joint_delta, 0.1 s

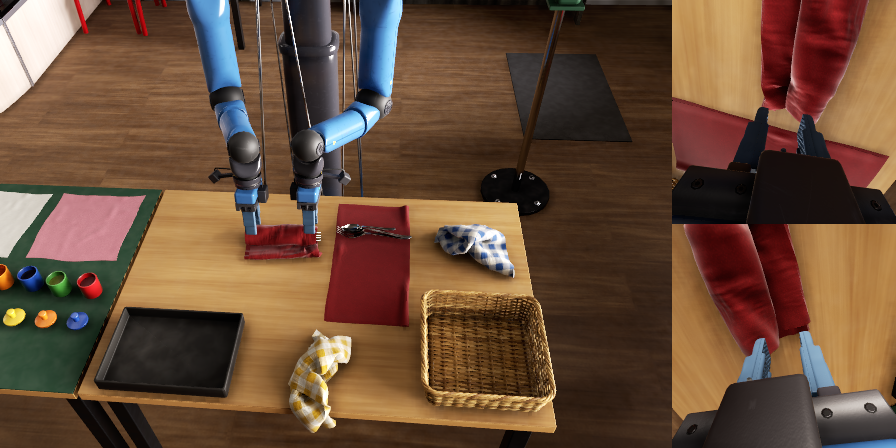R joints -22 -1 109 -4 -98 -69, 440 -85 83, 19 0 -98, 98 0 19, 34. L joints -27 -2 110 -5 -98 -65, 426 63 83, 20 0 -98, -98 0 -20, 34. Torso joints 716. Base. Camera 1457 268 1156, -69 -9 -72, -10 99 -3

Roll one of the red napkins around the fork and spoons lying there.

R519559423521469486499 L530554431529463476498 B500500500
